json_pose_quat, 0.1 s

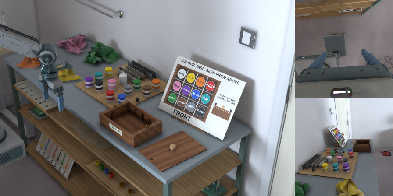R 296 -200 1092, 0 0 -100, 0 -100 0, 110. Base. Camera -465 -1668 2108, 56 64 -53, 75 -66 0
{"arm": {"position": [0.296, -0.200, 1.092], "rotation": [0.000, 1.000, 0.000, 0.000], "gripper": 0.110}, "base": [0.000, 0.000, 0.000]}

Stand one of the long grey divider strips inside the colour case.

{"arm": {"position": [0.295, -0.200, 1.092]}, "base": [0.003, 0.000, 0.004]}
